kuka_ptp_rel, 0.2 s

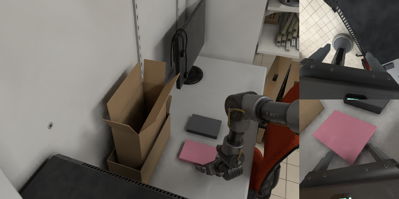R joints 4 64 -87 78 -7 -60 0, 115 -693 736, 1 -72 -70, -100 -1 0, 110. L joints 144 -15 -131 94 -27 48 -152, 453 -63 1279, 0 0 -100, 0 -100 0, 110. Torso joints 892. Camera 624 -58 1832, -26 -71 -65, -92 38 -5

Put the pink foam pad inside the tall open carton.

R: PTP_REL {A1 0.04, A2 -0.03, A3 0.07, A4 0.00, A5 -0.10, A6 -0.12, A7 -0.03}
R: GRIP(69.8)
